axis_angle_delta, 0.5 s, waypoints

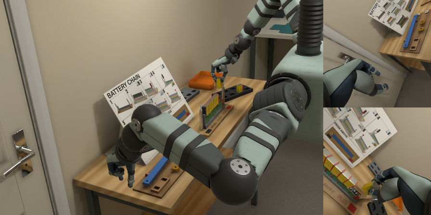R 475 -390 962, 1 -2 -100, 100 -3 1, 12, tips 13 26 104, 20 51 105, 5 51 105, -8 36 47. L 412 420 993, -1 0 -100, -94 35 1, 16, tips 13 -19 105, 13 -60 105, 5 -36 62, -9 -34 55. Base. Camera -142 1116 1623, 47 -77 -43, -87 -49 -7

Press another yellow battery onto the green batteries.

right position: 0.0 0.3 -5.2; rotation: -0.01 0.04 1.00 2.0; gripper: 0.0; thumb: 0.2 2.3 -0.9; index: -0.1 -1.2 -0.4; middle: -0.1 -1.1 -0.5; ring: 0.0 -0.1 0.1
left position: 0.0 -0.1 0.1; gripper: 1.7; thumb: 0.0 0.0 0.0; index: 0.0 0.1 0.0; middle: 0.0 0.0 0.0; ring: 0.0 0.0 -0.1
base: 0.0 0.0 0.0
